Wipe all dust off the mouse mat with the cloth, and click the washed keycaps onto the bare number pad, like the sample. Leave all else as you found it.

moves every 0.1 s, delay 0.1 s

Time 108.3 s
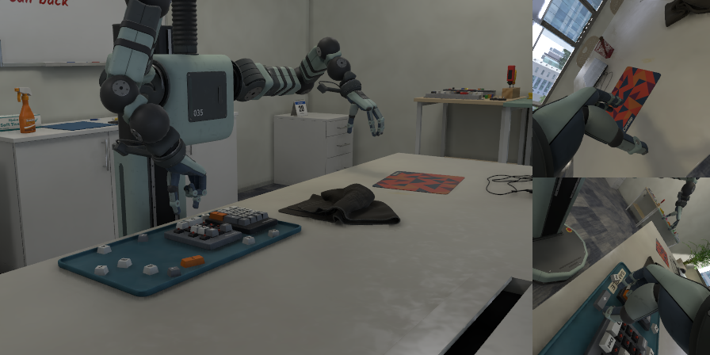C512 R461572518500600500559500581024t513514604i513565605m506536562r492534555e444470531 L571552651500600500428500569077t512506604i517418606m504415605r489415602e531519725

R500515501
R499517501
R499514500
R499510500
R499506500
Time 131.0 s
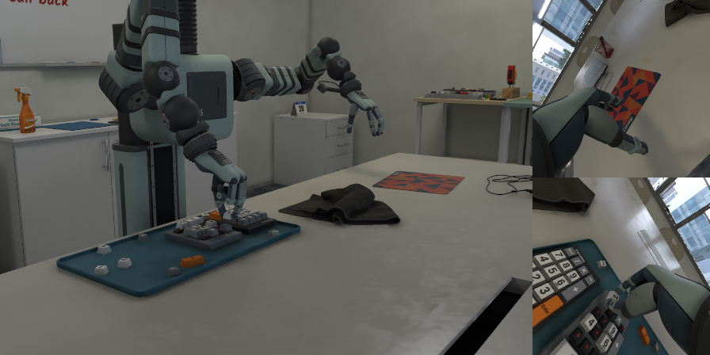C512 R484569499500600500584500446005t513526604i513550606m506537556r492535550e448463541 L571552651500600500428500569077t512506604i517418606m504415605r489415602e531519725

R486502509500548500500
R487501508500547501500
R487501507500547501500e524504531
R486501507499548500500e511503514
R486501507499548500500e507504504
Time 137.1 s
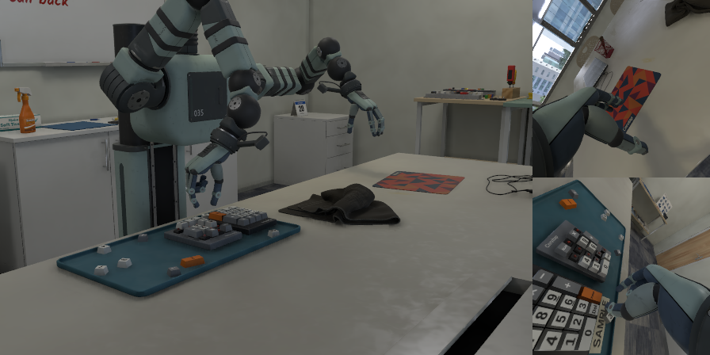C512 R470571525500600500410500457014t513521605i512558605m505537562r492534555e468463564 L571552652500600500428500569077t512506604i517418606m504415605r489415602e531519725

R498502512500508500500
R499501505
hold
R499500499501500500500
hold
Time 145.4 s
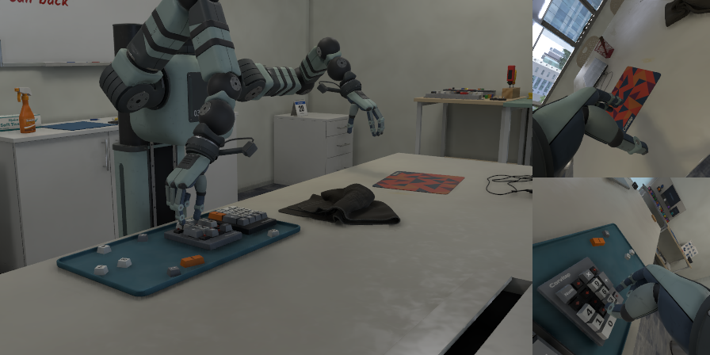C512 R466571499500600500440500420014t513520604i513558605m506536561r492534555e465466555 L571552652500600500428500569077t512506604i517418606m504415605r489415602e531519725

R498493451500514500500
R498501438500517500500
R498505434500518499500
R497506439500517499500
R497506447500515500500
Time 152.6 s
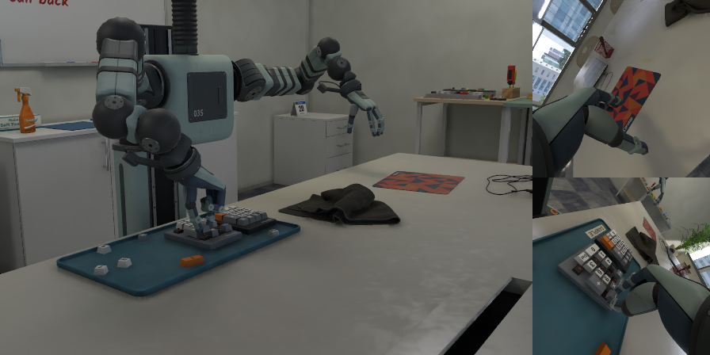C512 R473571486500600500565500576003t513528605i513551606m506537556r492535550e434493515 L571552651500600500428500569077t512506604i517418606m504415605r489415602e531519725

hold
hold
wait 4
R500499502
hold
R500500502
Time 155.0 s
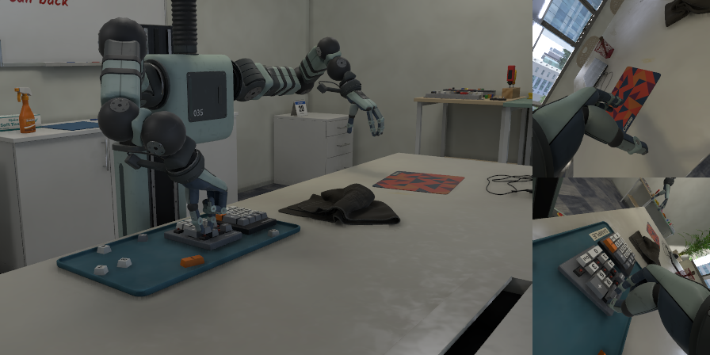C512 R474573488500600500563500578004t513527605i513551606m506537556r492535550e435493515 L571552651500600500428500569077t512506604i517418606m504415605r489415602e531519725

Rt500499500i500502500
hold
Rt500496500i499507500
Rt500493499i499510499m500500502r500499503
Rt500494499i499510499r500499504
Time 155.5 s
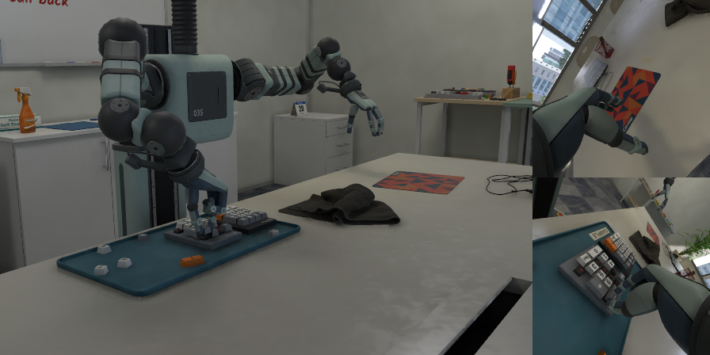C512 R474573488500600500563500578007t513524605i513552606m506537556r492535550e435493515 L571552651500600500428500569077t512506604i517418606m504415605r489415602e531519725

R499501501t500498499i499507499r500499504
Rt500501500m500500505r500500503
Rt500502500
Ri500500501
Ri500499501
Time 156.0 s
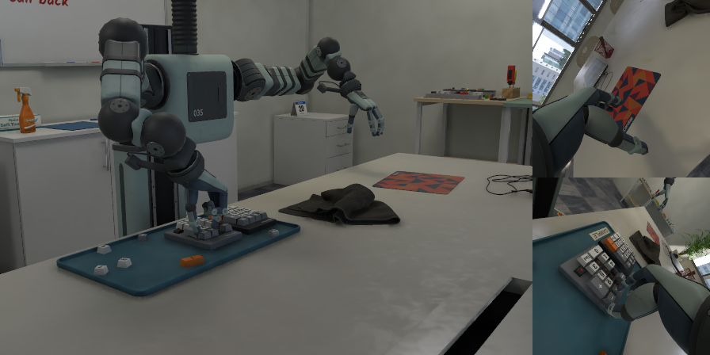C512 R473573488500600500563500578016t513520604i512562605m506536561r492534555e435493515 L571552651500600500428500569077t512506604i517418606m504415605r489415602e531519726

Ri500498500
Ri500497500
hold
Ri501497500
Ri501497500
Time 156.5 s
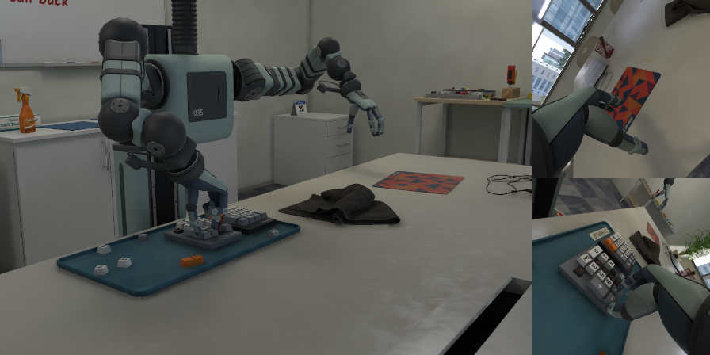C512 R474573488500600500563500578014t513521604i512560605m506536562r492534555e435493515 L571552651500600500428500569077t512506604i517418606m504415605r489415602e531519726

Ri501496500
R499499500
R498496500i500496500
R493494495500505500500
R482494487500513500500i500501500
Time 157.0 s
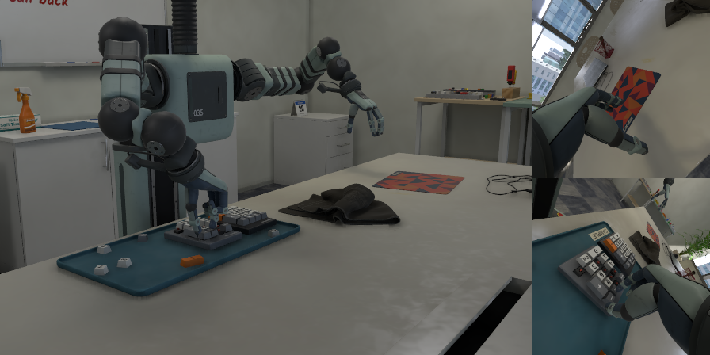C512 R473572488500600500563500578013t513521604i513556605m506537562r492534555e435492515 L571552651500600500428500569077t512506604i517418606m504415605r489415602e531519726

R470494476500522500500
R459494467500530500500
R452495461500535500500
R450498459500536500500
R454502462500533500500
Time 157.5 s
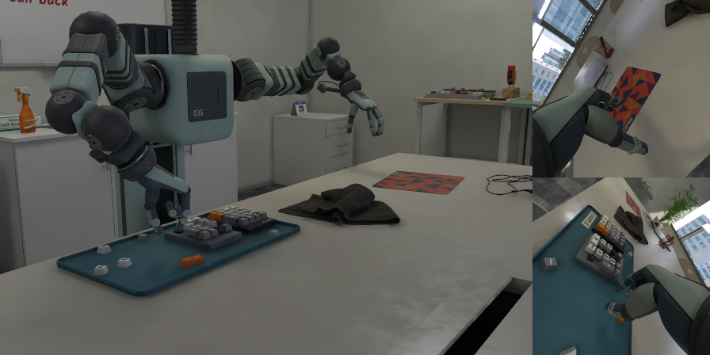C512 R457569474500600500590500544013t513521604i513557605m506537562r492534555e420490514 L570552651500600500428500569077t512506604i517418606m504415605r489415602e531519726

R460505467500529500500
R468505474500524500500
R477504482499517500500
R487503490499509500500
R495501496500504500500
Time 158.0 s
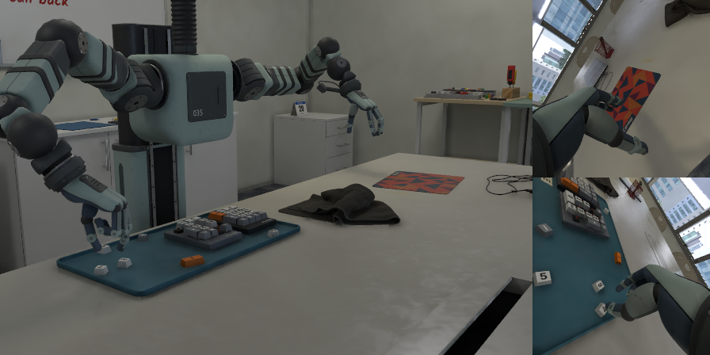C512 R437572458500600500600500496013t513521604i513557605m506537562r492534555e407493514 L570552651500600500428500569077t512506604i517418606m504415605r489415602e531519725

hold
hold
hold
hold
R500506502t500501500i500499500
R500513502499501501500t500505499i500495499m500500499r500500499
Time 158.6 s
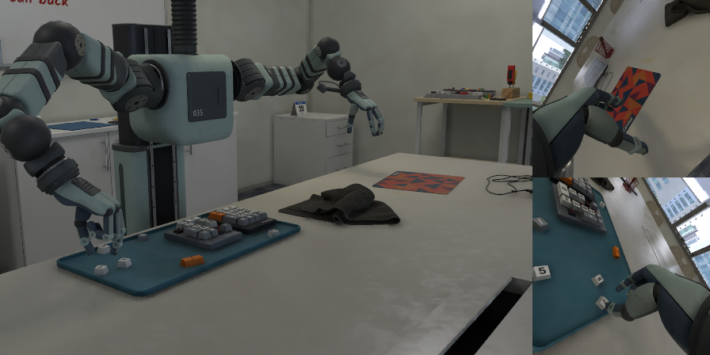C512 R436572456500600500600500492013t513521604i513557605m506537562r492534555e406494514 L570552651500600500428500569077t512506604i517418606m504415605r489415602e531518725

R499515501t500501500i500499500m499500500r500500501
R499513501500501500500t500502500i500498500r499500500
R499509501t500504499i500496499m500500498r500500498
R499505501t500500501i500501500m500500501r500500501
Rt500499500m500500501r500500501
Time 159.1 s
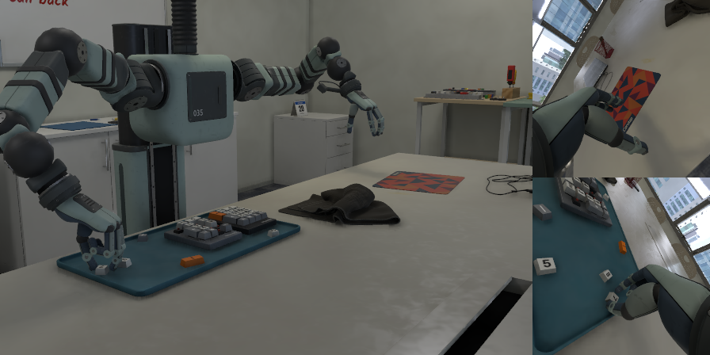C512 R436579457500600500600500491008t513524604i513554605m505537562r491534555e407497513 L570552651500600500428500569077t512506604i517418606m504415605r489415602e531519725

hold
Rt500498500
hold
Ri499500500
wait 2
Rt500503500i500498500
Rt500504500i500496500
hold
Rt500504500i501495500
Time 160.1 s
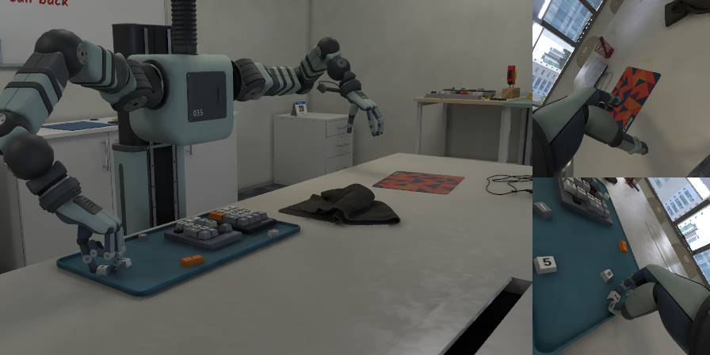C512 R436579457500600500600500491008t513525604i513554605m505537563r491534556e407498513 L570552651500600500428500569077t512506604i517418606m504415605r489415602e531518725

Rt500504500i501495500
Rt500501500i500498500
R500500501t501505498i501494498m500500498r500500498
Rm500500497
Rt500507498i501493498r500500497
Rm500500497
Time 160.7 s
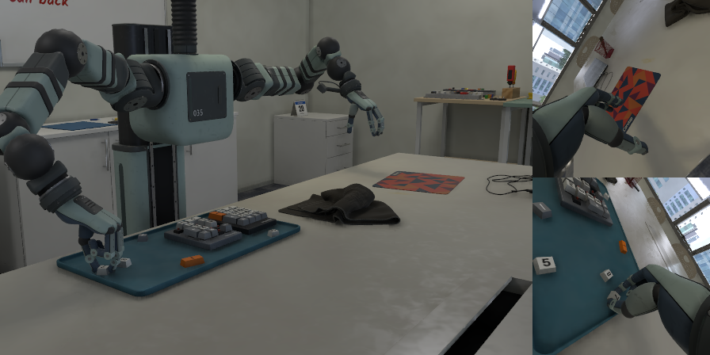C512 R436579457500600500600500491004t513527604i513551605m505537560r491534554e407498513 L570552651500600500428500569077t512506604i517418606m504415605r489415602e531518725

Rm500500497r500500498
Rt501506499r500500498
hold
R499498500m500500498r500501498
R499495500
R500487502500499500500
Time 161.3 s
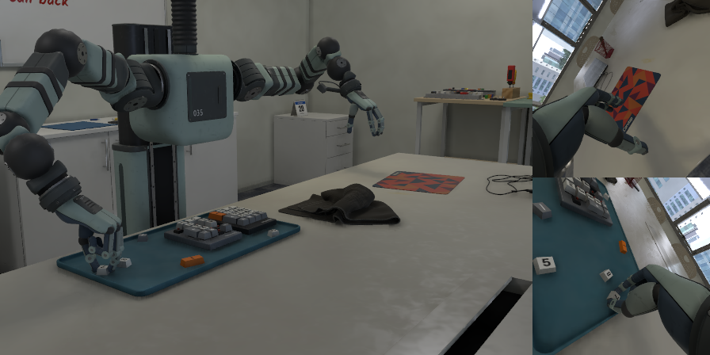C512 R436579456500600500600500491004t513527605i513551605m505537557r491534550e407498513 L570552651500600500428500569077t512506604i517418606m504415605r489415602e531518725

R503476504500498500500
R511473513500493500500
R523478527500484500500
R533485538500477500500
R538493543500474500500
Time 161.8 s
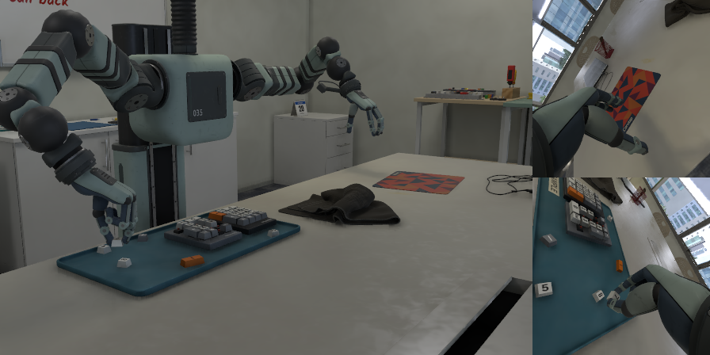C512 R443569464500600500600500507004t513527605i513551605m505537556r491535550e410489515 L570552651500600500428500569077t512506604i517418606m504415605r489415602e531518725

R539498545500472500500
R539501545500472499500
R538503544500473499500
R538504543500474500500
R535505540500475500500
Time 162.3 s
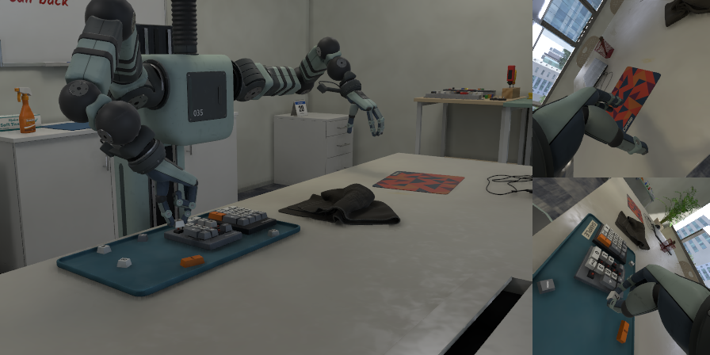C512 R464569487500600499584500554004t513527605i513551605m505537556r491535550e429482519 L571552651500600500428500569077t512506604i517418606m504415605r489415602e531518725

R530505535501478500500
R523504527501483500500
R516503519500489500500
R508502511500494499500
R503500505500497499500
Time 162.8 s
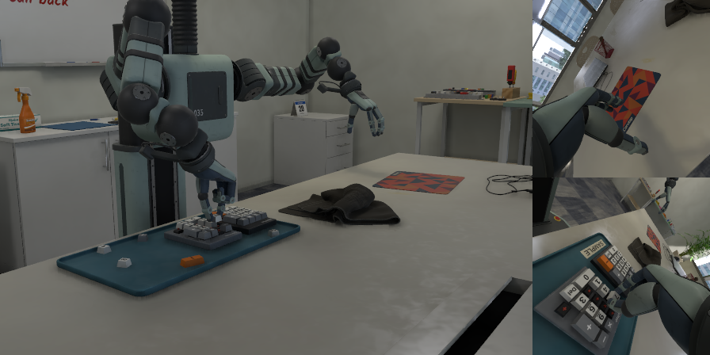C512 R477571502500600500562500578004t513527605i513551605m505537556r491535550e445481523 L571552651500600500428500569077t512506604i517418606m504415605r489415602e531519726

R500499501500499500500
hold
hold
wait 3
R498500499
hold
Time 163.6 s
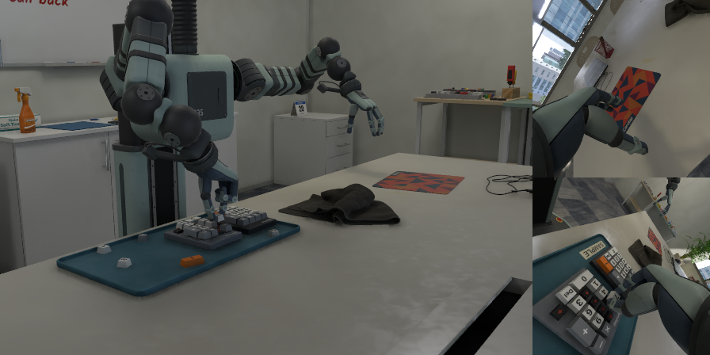C512 R478571502500600500561500579004t513527605i513551605m505537556r491535550e446481524 L571552651500600500428500569077t512506604i517418606m504415605r489415602e531519726

hold
hold
R499503500500501500500
R500506500
R500506500
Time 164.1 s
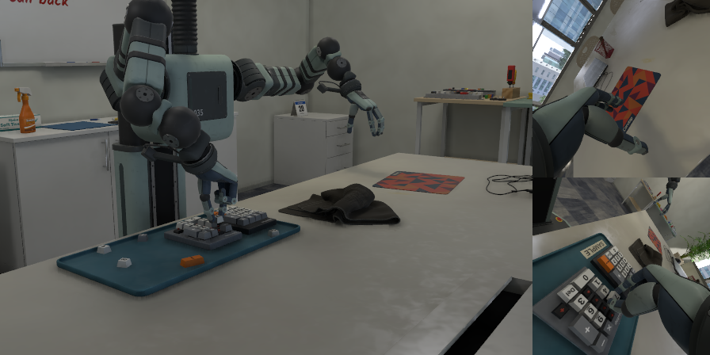C512 R477572502500600500562500578004t513527605i513551605m505537556r491535550e445482523 L571552651500600500428500569077t512506604i517418606m504415605r489415602e531519726

R499505500
hold
R499501501
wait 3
R500499501
R500499502
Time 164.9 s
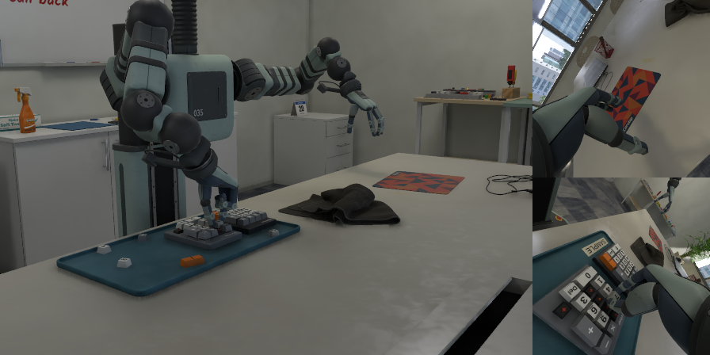C512 R478574502500600500562500578004t513527605i513551605m505537556r491535550e446483523 L571552651500600500428500569077t512506604i517418606m504415605r489415602e531519726

hold
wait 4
Rt500503499i500497499
Rt501500500i500499500
Rt500499500i500501500
hold
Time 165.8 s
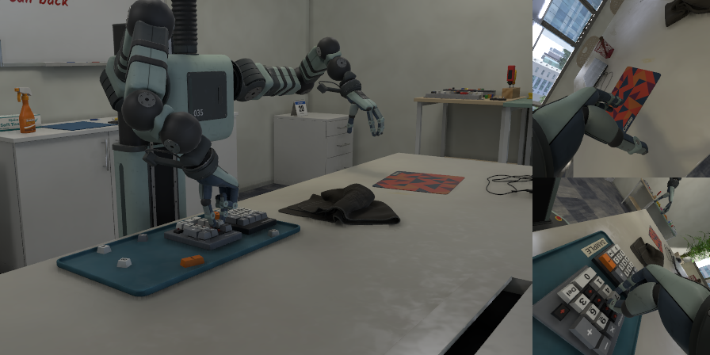C512 R478574502500600500562500578005t513527605i513552606m505537556r491535550e446483523 L571552651500600500428500569077t512506604i517418606m504415605r489415602e531519726

Rt500499500i500501500
Rt500499500i500502500
Rt500495500i500505500
Rm500499503r500499503
Rr500499504
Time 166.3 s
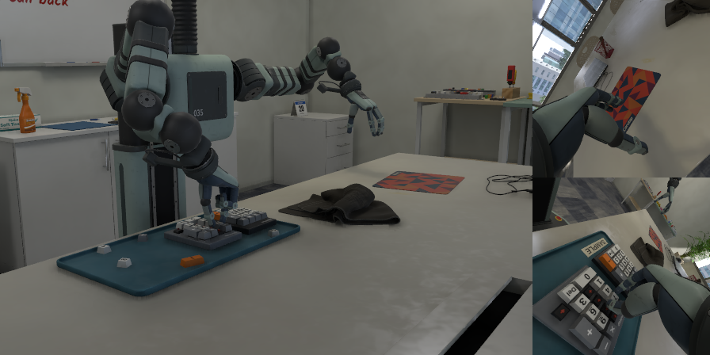C512 R478574502500600500562500578008t513525605i513554606m505537556r491535550e446483523 L571552651500600500428500569077t512506604i517418606m504415605r489415602e531519726

Rm500499503r500499504
Rt499496500m500499503r500500503
Rm500500502
R499498500t499495500m500500502
R499496500m500501501
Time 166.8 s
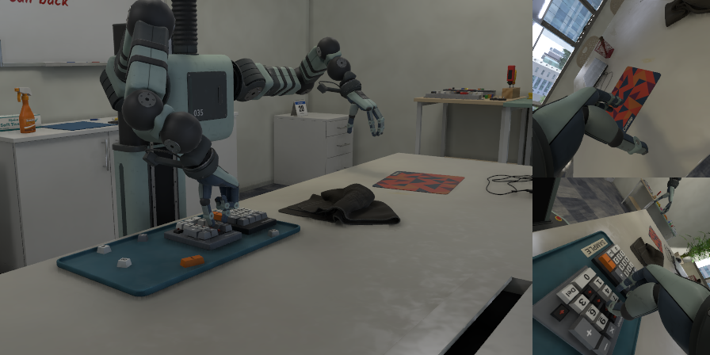C512 R478574502500600500562500578011t513523604i513558606m505535560r491534555e446483523 L571552652500600500428500569077t512506604i517418606m504415605r489415602e531519726

R492494499500495499500t500499500m500501501
R478493497500487499500t500501500m500501501
R462493494500477500500t500502500m500501501e481502492
R448494492500469500500e476501491
R444496491500466499500e483504492
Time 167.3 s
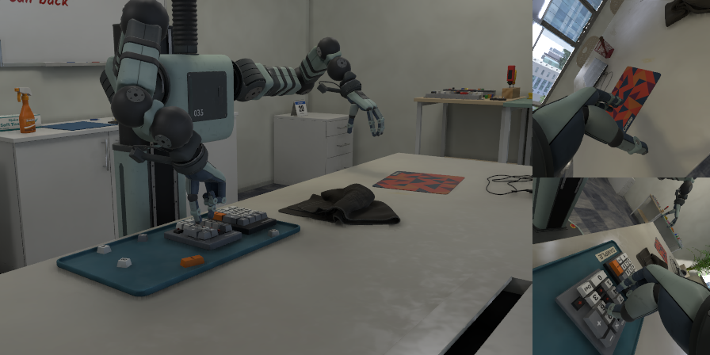C512 R469571501500600500547500588014t512520604i513558606m505536562r491534555e442483522 L571552651500600500428500569077t512506604i517418606m504415605r489415602e531519726

R448500492500468500500e493505495
R459503494500475501500e500504498
R471504496500482501500e503502500
R483503498500489500500
R492501500
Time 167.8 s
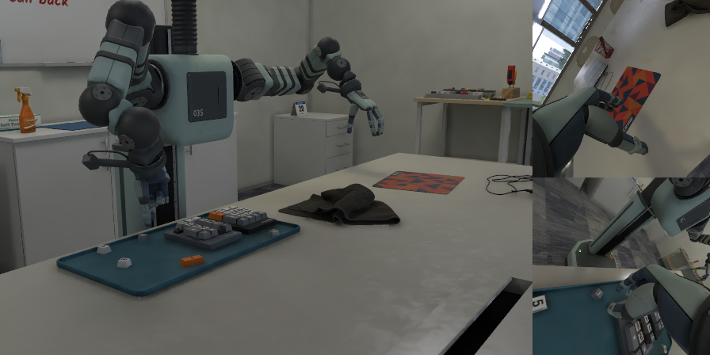C512 R446571497500600500498500600013t512521604i513558606m505537562r491534555e438484520 L571552651500600500428500569077t512506604i517418606m504415605r489415602e531519725

hold
hold
hold
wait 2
R500507502t500501500i499498499
R499515503t500502500i500496499
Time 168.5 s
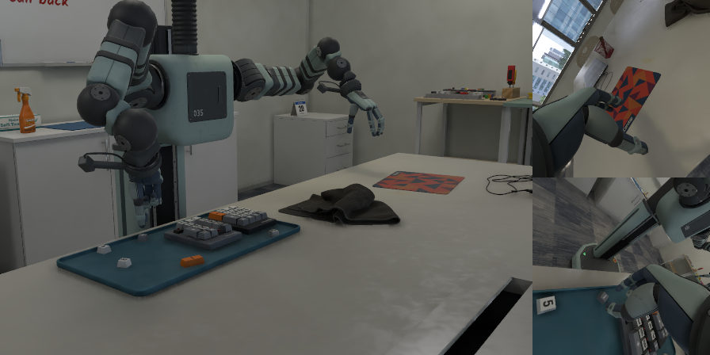C512 R444572496500600500494500600013t512521604i513558606m505537562r491534555e439484520 L571552651500600500428500569077t512506604i517418606m504415605r489415602e531519725

R499517503t501505499i501493498m500500498r500500498
R499514501t500501500i500499500m500500501r500500501
R499509500t500503500i500499500m499500500r501500500
R499506501t500499501i499503501m500500501r500500501
Rt500501500i500499500
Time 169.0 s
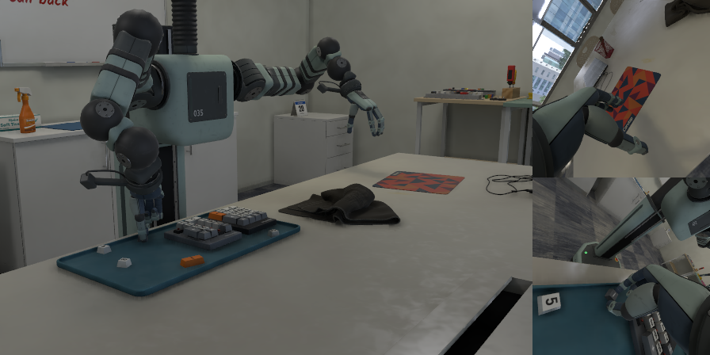C512 R444579497500600500494500600008t513524604i513554605m505537562r492534555e441489519 L571552651500600500428500569077t512506604i517418606m504415605r489415602e531519725

Rt500498500i500502500
Ri500501500
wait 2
Rt500502500i500499500
Rt500505499i500496499m500500498r500500498
Rm500500497
Rr500500497
R499500500t499496501i499503501m500500502r500500502
Ri499504501m500500502
Rt499495501
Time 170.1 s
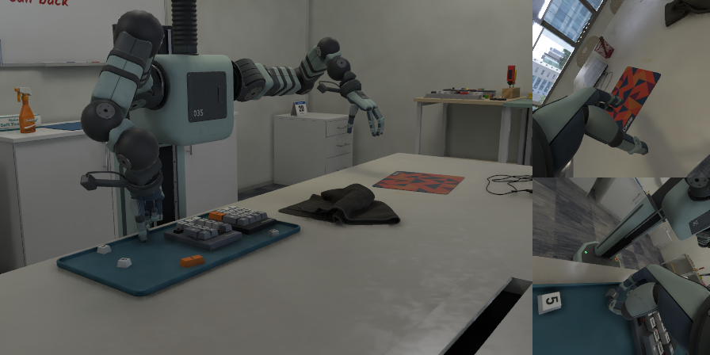C512 R444580497500600500494500600006t513526604i513553604m506537560r491534553e442489519 L571552651500600500428500569077t512506604i517418606m504415605r489415602e531519725

Rt500495501i500504501m500500501
hold
Rt500496501
Rt500500501i500499500
Rt500505500i500495500
hold
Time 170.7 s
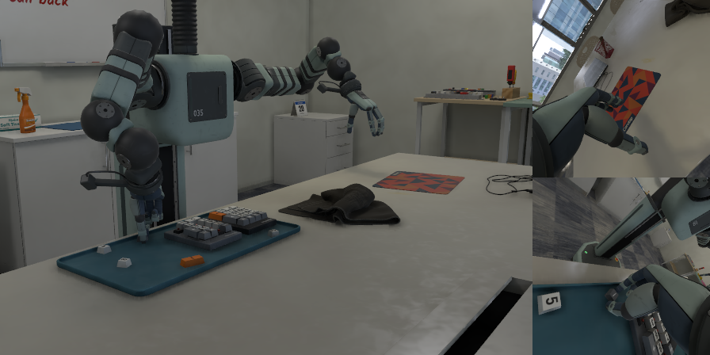C512 R444579497500600500494500600010t513523605i513556606m506537562r491534556e441489518 L571552651500600500428500569077t512506604i517418606m504415605r489415602e531519725

Rt500507500i500494500
Ri501494500
R499501502500500500500t500504499i500497500
Rt501507498i501495498m500500499r500500499
R499502501t501509497i501494497m500500497r500500497
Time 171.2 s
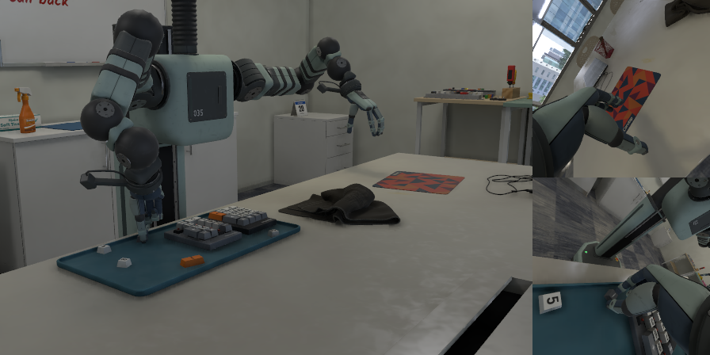C512 R444579497500600500494500600006t513525606i513550606m506537562r491534556e442489519 L571552651500600500428500569077t512506604i517418606m504415605r489415602e531519725

Rt500510498i501493498
Rm500500497
Rt501510498m500500497r500500498
Rr500500498
hold
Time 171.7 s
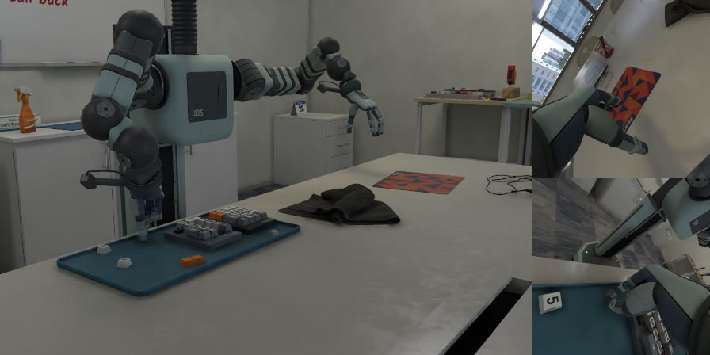C512 R444579497500600499494501600005t512526605i513550606m506537558r491534552e442489519 L571552651500600500428500569077t512506604i517418606m504415605r489415602e531519725

R499501501m500500498r500501498
R499498501
R500492501500501500500
R502482501500505500500
R506475501500512500500
R512478500500525500500
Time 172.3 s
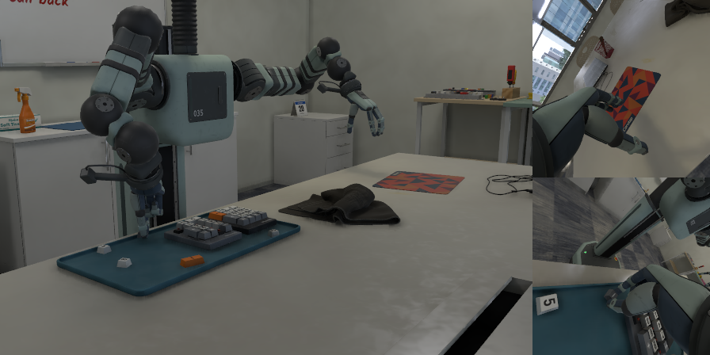C512 R445576497500600500497500600004t513527605i513550606m506537556r491535550e440486519 L571552651500600500428500569077t512506604i517418606m504415605r489415602e531519725

R518485499501536500500
R521492499501541500500
R522496499500543500500
R522499499500543500500
R522500499500543500500
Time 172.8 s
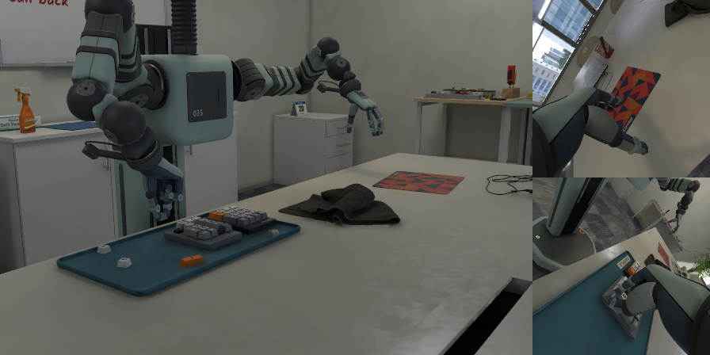C512 R454569496500600500557500582004t513527605i513550606m506537556r491535550e428478521 L570552651500600500428500569077t512506604i517418606m504415605r489415602e531519725

R522501500500542500500
R521501500500543500500e497482512
R521501499499543500500e500483513
R522502499499543500500
R522503499500542501500
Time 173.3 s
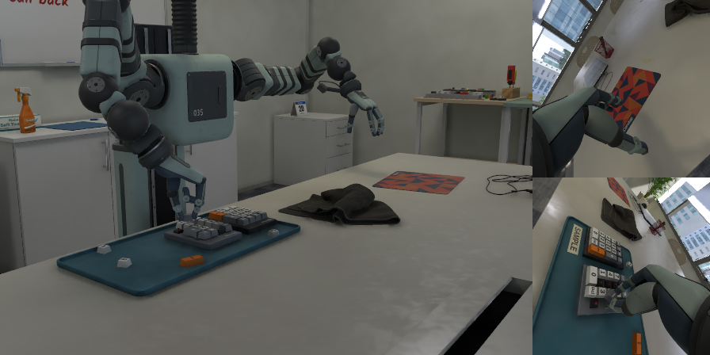C512 R466570496500600500599500517004t513527605i513550606m506537556r491535550e426469527 L571552651500600500428500569077t512506604i517418606m504415605r489415602e531518725

R520502499500540500500
R518502499499536500500
R515502499499531500500
R510502499500522500500
R506501499500515500500
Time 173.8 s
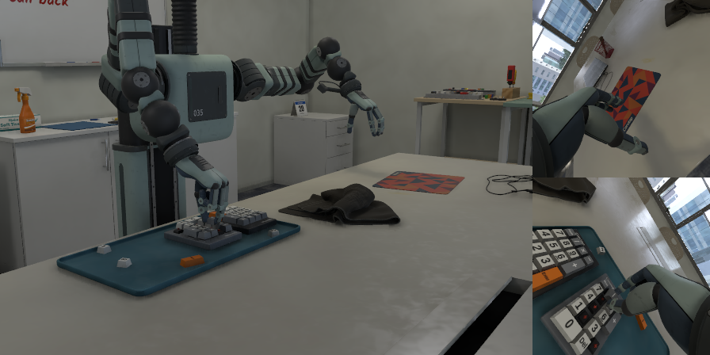C512 R477571495500600500586500450004t513527605i513550606m506537556r491535550e436463534 L571552651500600500428500569077t512506604i517418606m504415605r489415602e531518725

R503500500
hold
hold
hold
hold
R499502497500501500500
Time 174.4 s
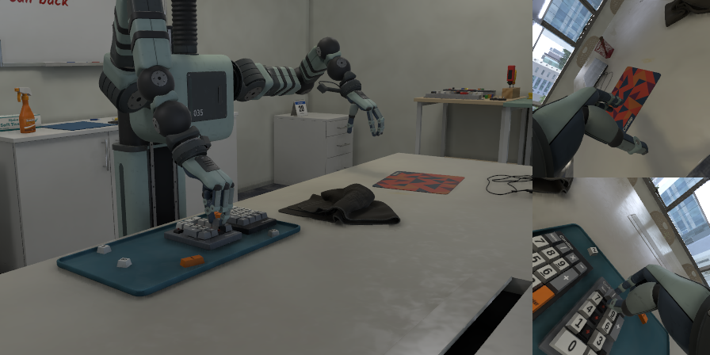C512 R479571495500600500579500439004t513527605i513550606m506537556r491535550e440462537 L571552651500600500428500569077t512506604i517418606m504415605r489415602e531519725

R499505496
R499506497
R499505499
hold
hold
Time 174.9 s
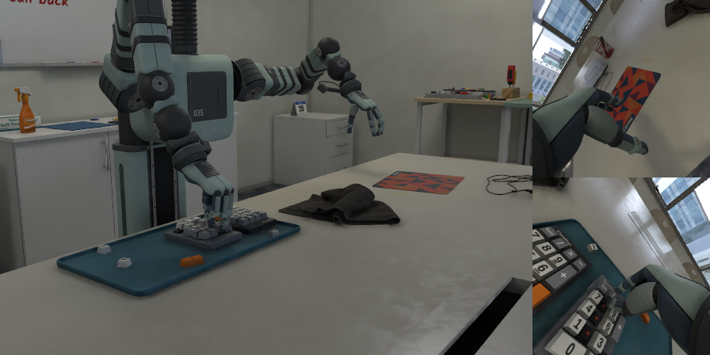C512 R479574494500600500579500438004t513527605i513550606m506537556r491535550e440464535 L571552651500600500428500569077t512506604i517418606m504415605r489415602e531519725

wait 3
Rt501504499i501496499
Rt501500500i500499500
Rt500499500i500501500
R499500500
Rt500499500i500501500
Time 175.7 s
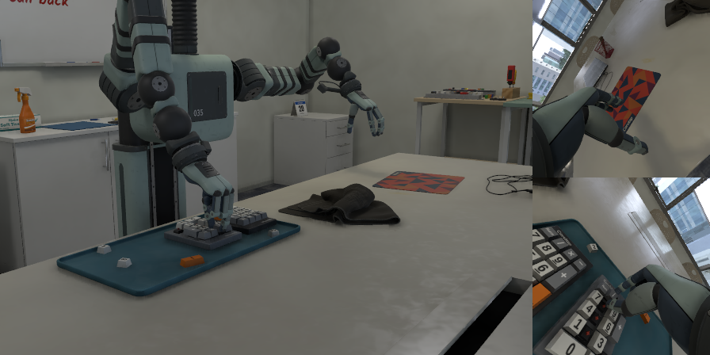C512 R479574494500600500579500438006t513526605i513552606m506537556r491535550e440464535 L571552651500600500428500569077t512506604i517418606m504415605r489415602e531519725

Rt500498500i500501500
Rt500494499i499505499
Rt500492499i500507499m500500502r500499503
Ri500505499m500501503r500499504
Rm500500504r500499504
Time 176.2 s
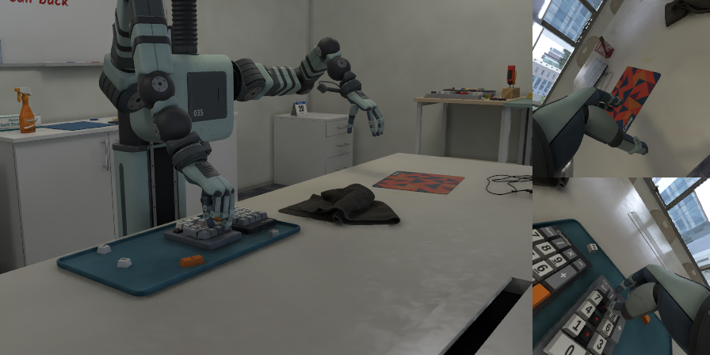C512 R479574494500600500579500438012t513522604i513557605m506537556r491534551e440464535 L571552651500600500428500569077t512506604i517418606m504415605r489415602e531519725

R498498500m499501503r500500503
R499495500t500501500m500500502
R497493494500502499500t500503500i500499500m500500502
R494494482500505499500
R490495468500509500500
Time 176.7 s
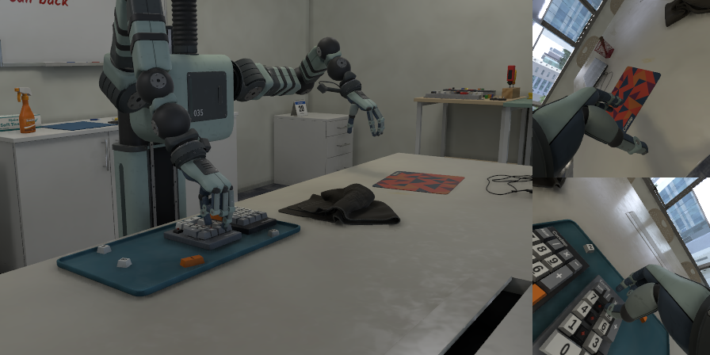C512 R478572492500600500577500437015t513519604i513558605m506537561r491534555e440463535 L571552652500600500428500569077t512506604i517418606m504415605r489415602e531519725

R487496456500513500500t500501500m500500501
R486497454500514500500
R486500458500513500500
R489502467500510500500
R492503477500507500500
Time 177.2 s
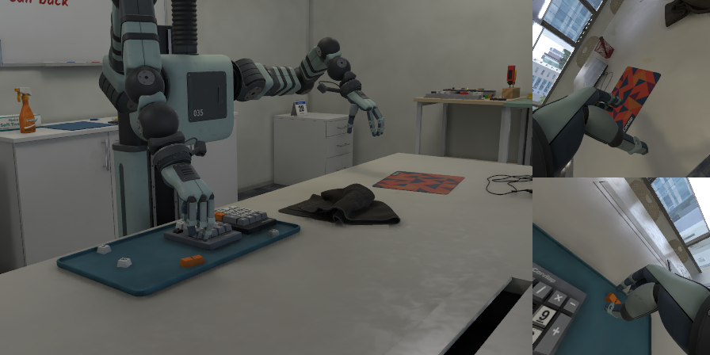C512 R472571470500600500562500421014t513521604i513557605m506537562r491534555e438468530 L571552651500600500428500569077t512506604i517418606m504415605r489415602e531519725

R495502487499504500500
R498501495
hold
hold
hold
hold
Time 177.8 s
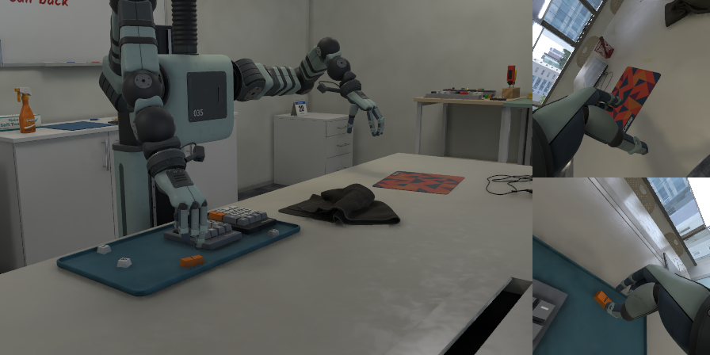C512 R470572465500600500558500418014t513521604i513557605m506537562r491534555e438471528 L571552651500600500428500569077t512506604i517418606m504415605r489415602e531519726

R499507500
R499513499
R499516499
R499513499
R499509500
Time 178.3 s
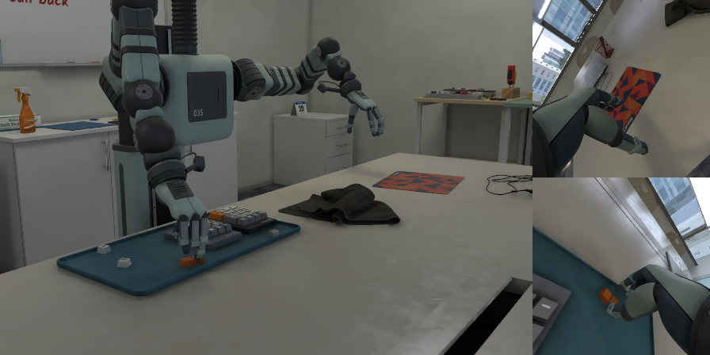C512 R470577465500600500558500418014t513521604i513557605m506537562r491534555e438474526 L571552651500600500428500569077t512506604i517418606m504415605r489415602e531519726

R499505501
hold
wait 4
Rt500503500i500497500
Rt500505500i500496500
hold
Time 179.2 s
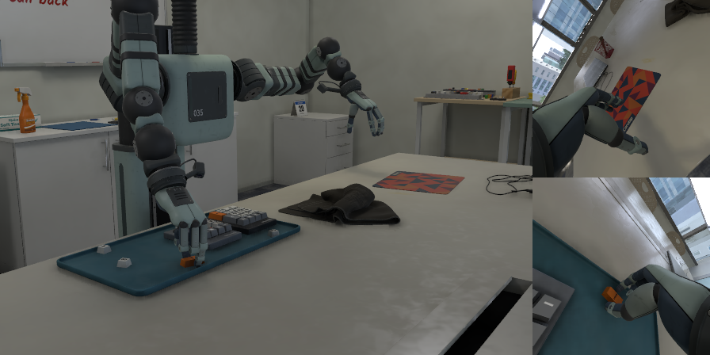C512 R470579465500600500558500418012t513522604i513557605m506537562r491534555e439476525 L571552651500600500428500569077t512506604i517418606m504415605r489415602e531519726

Rt500504500i500495500
Rt499504500i500495500
Rt499504500i500494500
Rt500504500i501493500
Rt501503499i501495498
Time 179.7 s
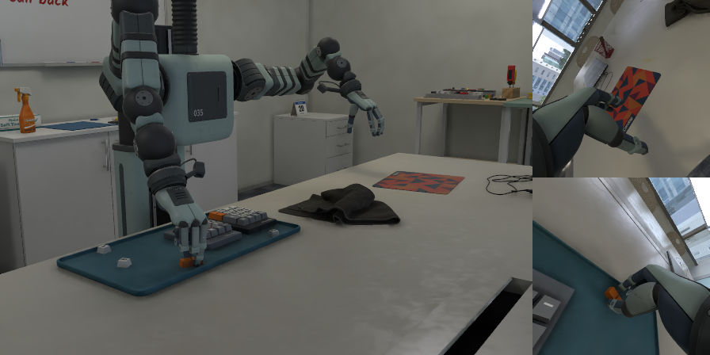C512 R470579465500600499558499418005t512527605i513553606m506537562r491534555e439476525 L571552651500600500428500569077t512506604i517418606m504415605r489415602e531519726

Rt501505498i501493497m500500498r500500498
Rm500500497
Rt500508498i501492498r500500498
Rm500500497r500500498
Rr500500498
hold
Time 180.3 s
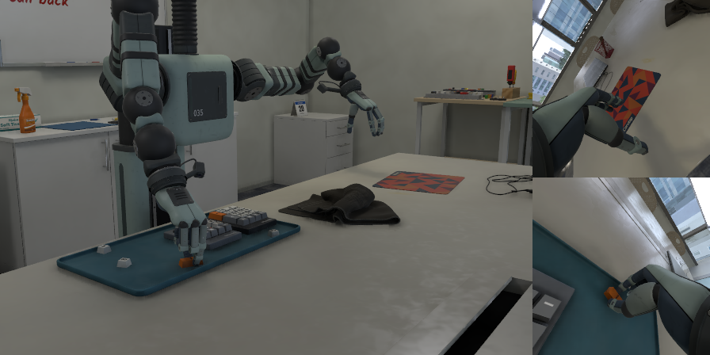C512 R470579465500600500558500418004t513528604i513552606m506537559r491534553e439476525 L571552651500600500428500569077t512506604i517418606m504415605r489415602e531519725

Rt501507498m500500498r500500498
R500499500
R499495500
R499487501500498500500
R498478504500495500500
R497475510500485499500
